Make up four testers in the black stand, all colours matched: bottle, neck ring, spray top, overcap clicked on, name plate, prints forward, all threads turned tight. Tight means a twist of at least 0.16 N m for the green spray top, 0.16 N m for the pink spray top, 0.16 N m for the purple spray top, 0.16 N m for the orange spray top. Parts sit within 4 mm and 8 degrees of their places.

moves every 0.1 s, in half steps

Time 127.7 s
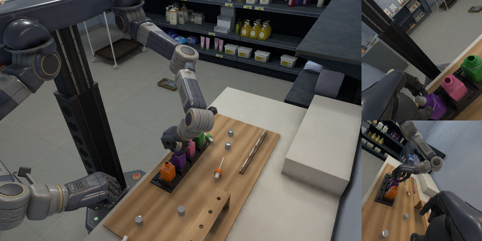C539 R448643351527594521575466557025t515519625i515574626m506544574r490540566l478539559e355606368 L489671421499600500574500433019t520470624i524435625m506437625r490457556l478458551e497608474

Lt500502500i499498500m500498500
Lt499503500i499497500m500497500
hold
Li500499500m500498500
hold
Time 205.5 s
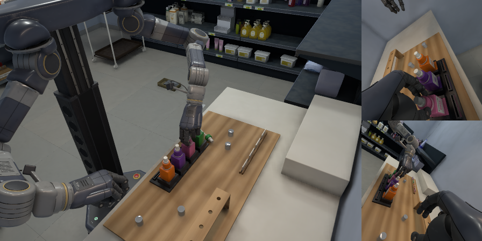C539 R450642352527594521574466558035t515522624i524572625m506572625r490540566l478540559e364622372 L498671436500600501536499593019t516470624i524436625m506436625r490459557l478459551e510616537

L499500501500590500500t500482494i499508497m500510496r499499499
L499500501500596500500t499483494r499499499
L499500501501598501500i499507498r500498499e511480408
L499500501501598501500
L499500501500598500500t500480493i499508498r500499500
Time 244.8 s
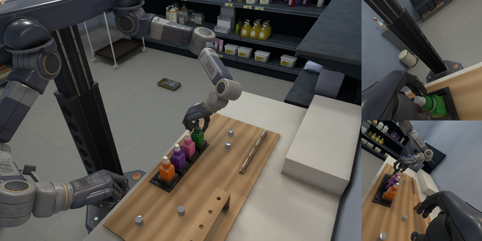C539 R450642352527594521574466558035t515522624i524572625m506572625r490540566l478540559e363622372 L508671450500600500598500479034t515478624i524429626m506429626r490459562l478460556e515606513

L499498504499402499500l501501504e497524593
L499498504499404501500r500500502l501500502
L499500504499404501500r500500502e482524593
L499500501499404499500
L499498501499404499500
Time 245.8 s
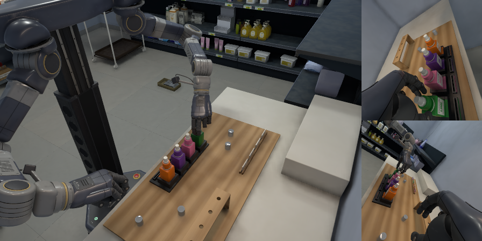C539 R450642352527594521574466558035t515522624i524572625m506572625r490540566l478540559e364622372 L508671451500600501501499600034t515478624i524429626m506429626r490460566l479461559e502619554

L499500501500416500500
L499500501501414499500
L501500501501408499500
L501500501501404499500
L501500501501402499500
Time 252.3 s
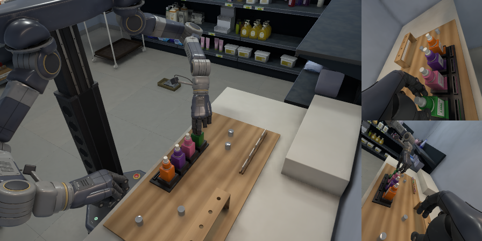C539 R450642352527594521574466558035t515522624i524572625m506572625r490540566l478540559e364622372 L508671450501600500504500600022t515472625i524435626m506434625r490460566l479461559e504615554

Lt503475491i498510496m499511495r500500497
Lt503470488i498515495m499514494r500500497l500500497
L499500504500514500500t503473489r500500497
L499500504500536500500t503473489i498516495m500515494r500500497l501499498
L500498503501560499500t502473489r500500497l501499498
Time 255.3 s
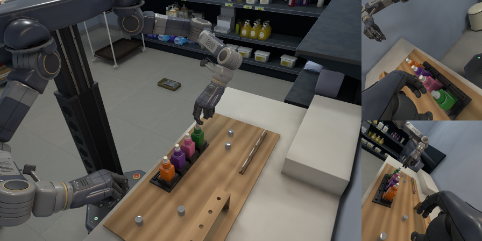C539 R450642352527594521574466558035t515522624i524572625m506572625r490540566l478540559e363622372 L517658450501600500573500569036t515479625i523427625m506427626r490460566l479461559e514606538

L579568495
L576578495
L574578495501502499500
L557568498e499512436
L531550500e497508458
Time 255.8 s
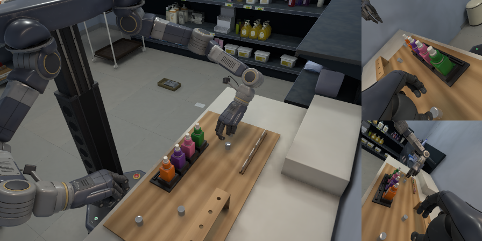C539 R450642352527594521574466558035t515522624i524572625m506572625r490540566l478540559e363622372 L537678449500600500574500567037t515479625i523427625m506427625r490460566l479461559e514611523

L513530502
L503512503499500499500
L500502503
hold
hold
hold
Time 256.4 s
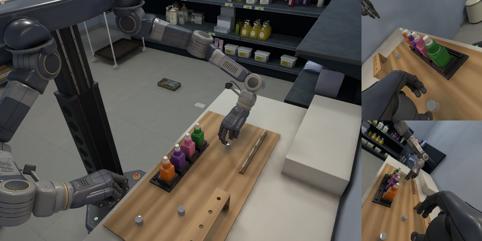C539 R450642352527594521574466558035t515522624i524572625m506572625r490540566l478540559e363622372 L539683449501600500574500567037t515479625i523427625m506427625r490460566l479461559e513613520

hold
L499496501
hold
L499498501
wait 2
L499522504
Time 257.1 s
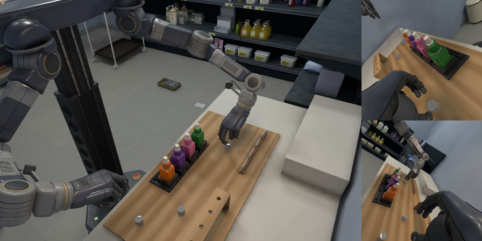C539 R450642352527594521574466558035t515522624i524572625m506572625r490540566l478540559e363622372 L539682448501600500574500567037t515479625i523427625m506427625r490460566l479461559e513613520

L499544504
L497548503
L499540501
L500522503
L497506503
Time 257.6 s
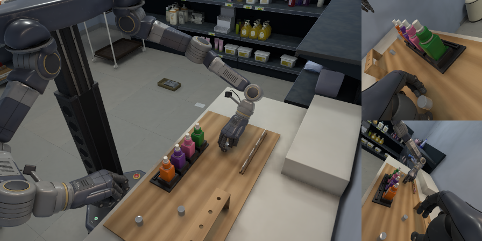C539 R450642352527594521574466558035t515522624i524572625m506572625r490540566l478540559e363622372 L539693448500600500574500567037t515479625i523427625m506427625r490460566l479461559e511617515

hold
L499498504t500495500i500504500m500504500
Lt500494500i500511500m500511500
Lt500494500i500505500
Lt500495500i500506500m500505500
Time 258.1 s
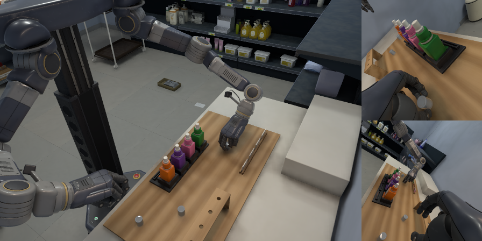C539 R450642352527594521574466558035t515522624i524572625m506572625r490540566l478540559e363622372 L539693449501600500574500567022t515473625i523434626m506437625r490460566l479461559e511617516

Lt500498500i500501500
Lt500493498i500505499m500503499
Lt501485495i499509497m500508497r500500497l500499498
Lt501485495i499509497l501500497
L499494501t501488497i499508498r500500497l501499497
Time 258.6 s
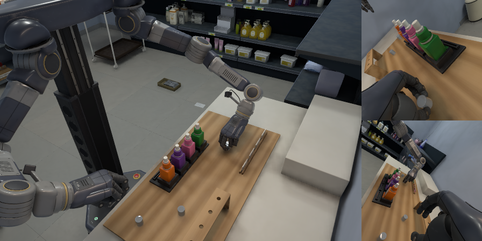C539 R450642352527594521574466558035t515522624i524572625m506572625r490540566l478540559e363622372 L539693449501600500574500567016t515469624i524437625m506438625r490460564l479461558e511617516

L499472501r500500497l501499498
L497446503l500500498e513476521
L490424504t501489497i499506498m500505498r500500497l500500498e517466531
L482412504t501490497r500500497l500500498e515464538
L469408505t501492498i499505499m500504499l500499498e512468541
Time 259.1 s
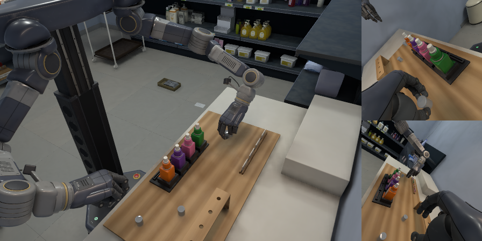C539 R450642352527594521574466558035t515522624i524572625m506572625r490540566l478540559e363622372 L537675449501600500574499567017t515470624i524438625m506439625r491460559l479460554e514611523

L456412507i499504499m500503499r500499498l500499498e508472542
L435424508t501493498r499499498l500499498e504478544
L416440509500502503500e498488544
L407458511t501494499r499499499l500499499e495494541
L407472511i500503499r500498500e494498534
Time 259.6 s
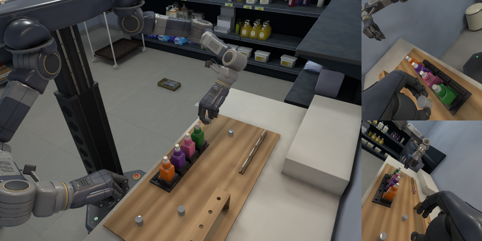C539 R450642352527594521574466558035t515522624i524572625m506572625r490540566l478540559e363622372 L516658450501600500574500567017t515471624i524438625m506438625r490459557l478458551e514605537

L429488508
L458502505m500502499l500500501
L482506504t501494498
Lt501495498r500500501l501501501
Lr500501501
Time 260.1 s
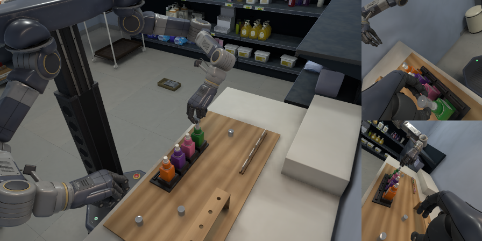C539 R450642352527594521574466558035t515522624i524572625m506572625r490540566l478540559e364622372 L508658451500600500574500567017t516471624i524437625m506438625r490457558l478459552e513606540

Lt501494499i499504499
L499500501t501488497i499506498m499505498
L499512501501500501500t502478493i498511496m499510496
L500526503t503470488i497516495m499514494r500499499
L500532503501502501500i497516495r500499498l500499499
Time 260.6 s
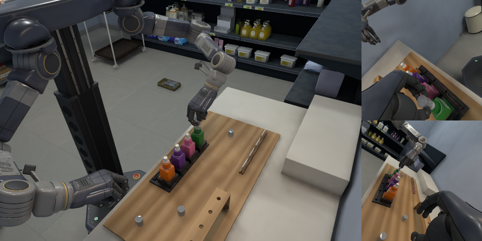C539 R450642352527594521574466558035t515522624i524572625m506572625r490540566l478540559e363622372 L508662451499600501575500567015t516469624i524438625m506439625r490458558l479459552e512608540

L499530501t503470488i497516494m500514494
L497526503500500500500t503471488
L499522504t502472489m500513494l500500499e499506499
L500518503t502474490i498514495m499512495e500502497
L501522504t502475490i498513495m499511495
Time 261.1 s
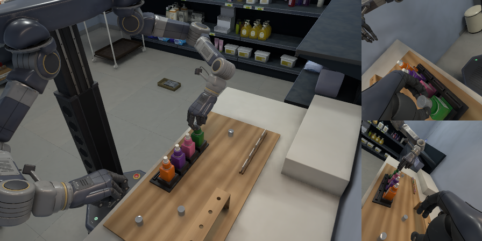C539 R450642352527594521574466558035t515522624i524572625m506572625r490540566l478540559e363622372 L508666450499600500575501567015t516469624i524439625m506440624r490457556l478458551e512610539

L501522504t502475491i498512496
hold
L501508504t502473490i498512496
L501496504
L500490503
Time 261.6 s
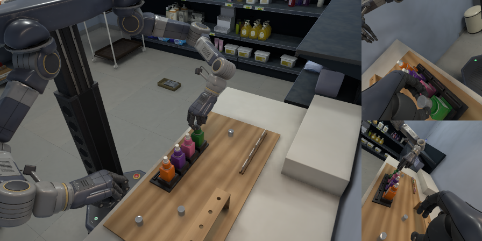C539 R450643352527594521574466558035t515522624i524572625m506572625r490540566l478540559e364622372 L508666450499600501575500566015t516469624i525439625m505440624r490457556l478458551e512610539

L499488504
L499488504
Lt502475491
hold
Lt502476491
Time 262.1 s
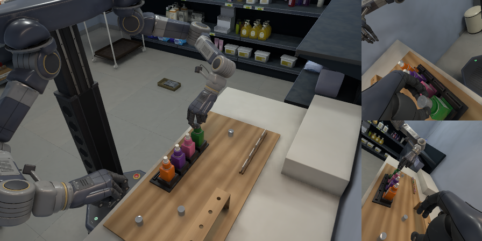C539 R450642352527594521574466558035t515522624i524572625m506572625r490540566l478540559e363622372 L508664451499600501575500566015t516469624i525439625m505440625r490457556l478458551e512610539

Lt502477491i497512496
hold
Lt502477492
L499500504
hold
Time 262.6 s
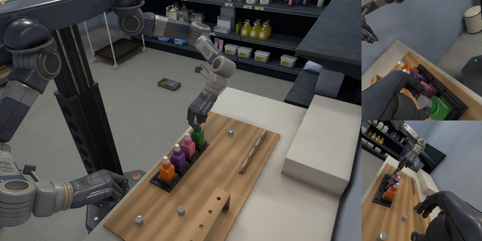C539 R450642352527594521574466558035t515522624i524572625m506572625r490540566l478540559e363622372 L508664451499600501575500566015t516469624i524438625m505440625r490457556l478458551e512610539

hold
hold
L500506503
L500510503t501483494i498509497m500508497
L500508503t500494498i499503499m500503499
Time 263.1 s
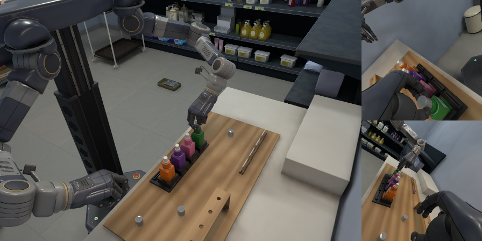C539 R450642352527594521574466558035t515522624i524572625m506572625r490540566l478540559e363622372 L508666451499600501575501566015t515470624i523438625m505440625r490457556l478458551e512611539

Lt500501500i500499500m500499500
Lt500502500i500498500m500498500
Lt500503500i500497500m500497500
Lt500504500i500496500m500496500
Lt500506500i500493500m500491500r500501502l500502504
Lt500504500m501493500r500502506l500501503
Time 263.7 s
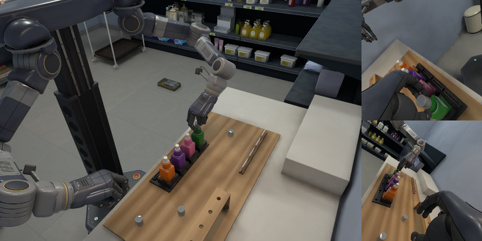C539 R450642352527594521574466558035t515522624i524572625m506572625r490540566l478540559e363622372 L508666451499600501575500566024t515474624i524434625m505435625r490457556l478458551e512611539

Lr500500505l501502506
Li500499500m501499501r500501503
L499494501r500500502l500500503
L501472504500498500500r500500502l500500502e506482503
L510452507500496500500t500502500i500498500m500498500r500500502l500500502e508472509
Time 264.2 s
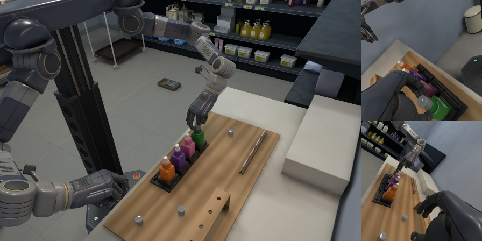C539 R450642352527594521574466558035t515522624i524572625m506572625r490540566l478540559e363622372 L508664451499600501574500567033t515478624i524429625m507429626r490459563l478460558e512609540

L531450517500488500500r500500502e504474518
L554464529500478500500e497482531
L573504537499468499500r500501501e488504534
L583544542499464499500r500501501e483522531
L585566543499464499500e481528524
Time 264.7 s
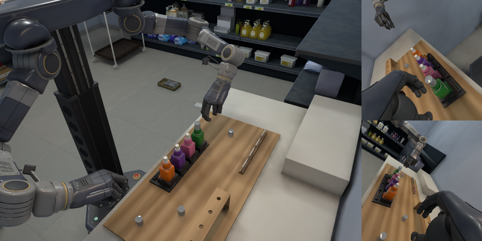C539 R450642352527594521574466558035t515522624i524572625m506572625r490540566l478540559e363622372 L524661459499600500557500582037t515479624i524427625m507427625r490460565l478461559e510607548

L582572540499466499500e483530514
L579570537500468497500e486530506
L572566536500470497500e489528500
L548556526499478499500e492524494
L523540514499490499500
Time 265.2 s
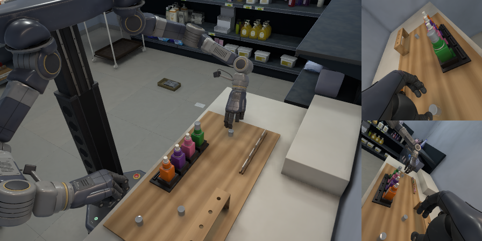C539 R450642352527594521574466558035t515522624i524572625m506572625r490540566l478540559e363622372 L544680468500600500532501595037t515479624i524427625m507427625r490460566l478461559e506615550

L507520504501496499500
hold
hold
hold
hold
hold
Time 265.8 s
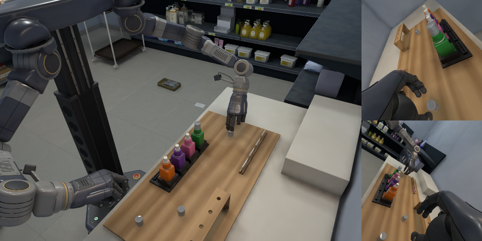C539 R450642352527594521574466558035t515522624i524572625m506572625r490540566l478540559e363622372 L545682469500600500530500595037t515479624i524427625m507427625r490460566l478461559e506616549

L499522501499500499500
L499542501
L496546501
L499540501t500496500i500504500m500505500
L499524501t500490500i500510500
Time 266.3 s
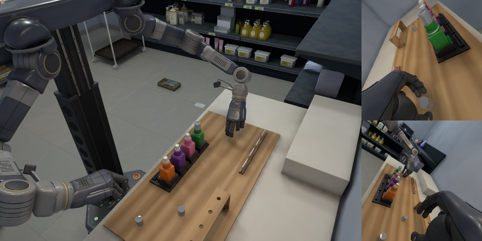C539 R450642352527594521574466558035t515522624i524572625m506572625r490540566l478540559e363622372 L545692469500600500530500595035t515479624i524428625m507428625r490460566l478461559e504621546

Lt500490500i500505500m500505500
Lt500497500i500506500m500506500
Lt500497500m500505500
Lt500494499i499505499m500504499
Lt502482494i499510497m499507496r500500497l500500498
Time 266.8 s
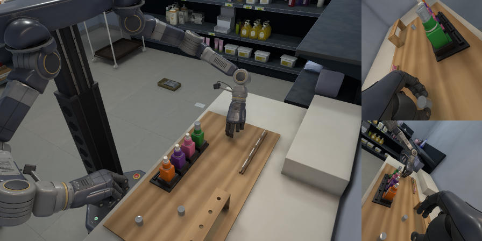C539 R450642352527594521574466558035t515522624i524572625m506572625r490540566l478540559e363622372 L545693469501600500530500595019t515470624i524437626m507436626r490460566l478461559e504622546

Lt502477492i498512496m499510495l501500497
L499494501t502482494i499510497m499508497r500500497
L499472501t501484495m500508497r500500497l501499498e507484507
L494448500t502486495m500507497r500500497l501499498e511474514
L482436490500506500500t501487496i498508498m500506498r500500497l500500498e510472513
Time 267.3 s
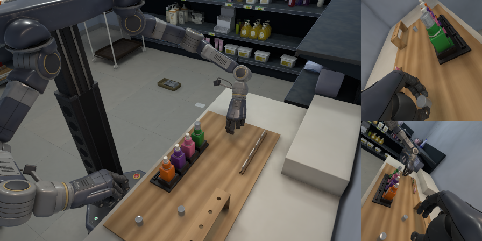C539 R450642352527594521574466558035t515522624i524572625m506572625r490540566l478540559e363622372 L545687469501600500530500595016t515468624i524438625m506437625r490460561l479460555e505619548

L465434479500512500500t501488497m500505498r500500497l500500498e511472506
L445434467500518500500t501489497i499507498l500500498e513474499
L431436456499522501500t501490497i499507498m500504499r499499498l500499498e516474490
L425436453499524501500t502491497i499506498l500499498
L425436453500526500500t501492498i499505498m500503499
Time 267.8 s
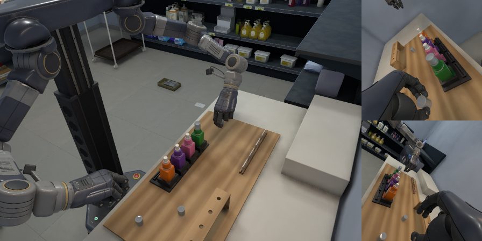C539 R450642352527594521574466558035t515522624i524572625m506572625r490540566l478540559e363622372 L530669458501600499546500589017t515469624i524438625m506437625r490459557l479459552e508611548

L424434451500526500500r500499499l500499499
L424436451499524501500e523470461
L420442450500526503500t502490498r500499499e523470452
L418452449500526503500t502489497i499506499r500498499e520478444
L424482451499524501500m500504499e513492445
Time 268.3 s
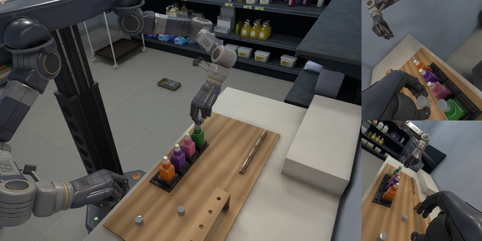C539 R450642352527594521574466558035t515522624i524572625m506572625r490540566l478540559e363622372 L511654445500600499565500576017t515469624i524438625m506437625r490458556l478458551e515604536

L435510460500520500500t501490497
L455524474500514500500t501492498i499506498m500503499
L475526486499508501500t501493498i499505498
L489518497t501494499m500502499
Lt501494499
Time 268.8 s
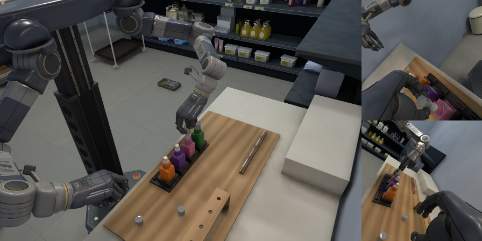C539 R450642352527594521574466558035t515522624i524572625m506572625r490540566l478540559e363622372 L498657436499600499575501566017t515469624i524437625m506436625r490457556l478458551e515606528

Lt501493498r500500501
hold
L499500501t501490497i499506499m500503499l500500501
L499512501503500497500t502480493i498511497m500508497r500501501
L499526504507500496500t503470487i498516494m500513494
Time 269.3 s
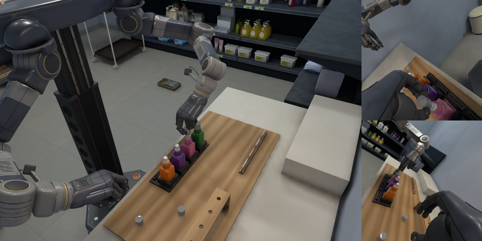C539 R450642352527594521574466558035t515522624i524572625m506572625r490540566l478540559e363622372 L498659436500600500575500566016t515469624i524438626m506437625r490457557l478458552e515607527

L499532504506500497500t504470487i498517493m499514494r500500499l501500500
L499532501
L497526503m499515494l500500499e499504496
L499520504i496516494m500514494e500500497
L501518504e497508497
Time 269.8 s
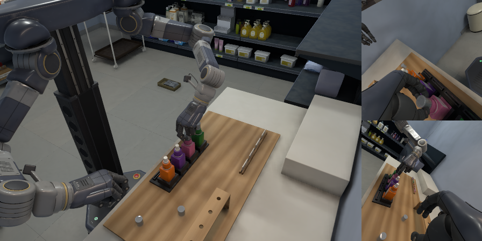C539 R450642352527594521574466558035t515522624i524572625m506572625r490540566l478540559e363622372 L498666436501600502575498566014t514468624i525439625m506438625r490457556l478458551e515608526

L500522503t505472489i496514495m500512495
L500522503501500499500
hold
L501510504
L501498504
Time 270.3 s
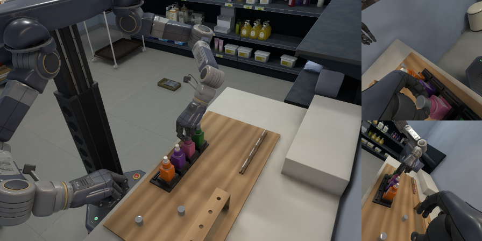C539 R450642352527594521574466558035t515522624i524572625m506572625r490540566l478540559e364622372 L498666436502600502575497567015t514468624i524439625m506438624r490457556l478458551e514609526

L500492503
L499488504t504473489i498514495
L499488504t504474490
Li498514495
Lt504475490
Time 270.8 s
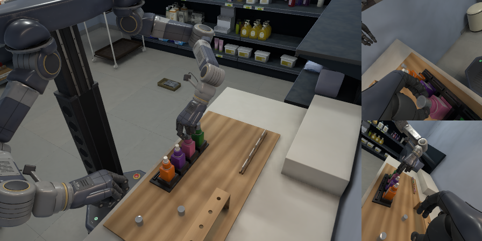C539 R450642352527594521574466558035t515522624i524572625m506572625r490540566l478540559e363622372 L498664436502600503575497566015t514468624i524439625m506437625r490457556l478458551e515608526

hold
L500500503
L500504503t503476491i497513496m499512495
L500510503t502482494i498510497m499509496
Lt501494498i499503499m500503499
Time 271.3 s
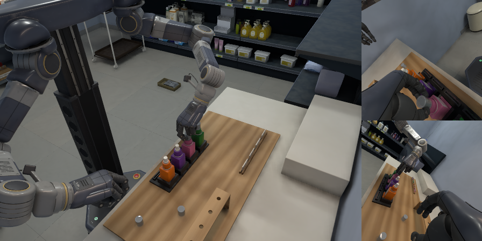C539 R450642352527594521574466558035t515522624i524572625m506572625r490540566l478540559e363622372 L498666436502600503575497566015t514469624i524439625m506437625r490457556l478458551e515609526

L499502504t500501500i500499500m501499500
Lt500502500i500498500m501498500
Lt500502500i500497500m500496500
Lt500503500i500496500m500496500
Lt501507500i500493500m500493500r500501502l501502502
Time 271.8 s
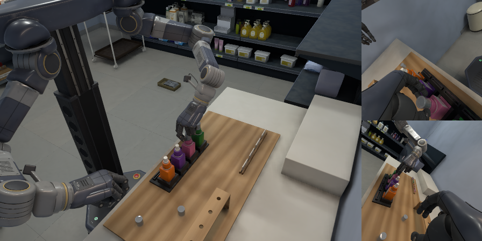C539 R450642352527594521574466558035t515522624i524572625m506572625r490540566l478540559e363622372 L498666436502600503575497566024t514473624i524434625m507433625r490457556l478458551e514609526

Lt501505500m500496500r500502506l500501503
Lr500501505l501502506
Lr500501503l500500504
L500494503r500500502l500500502
L501472504i499500500r500500502l500500502
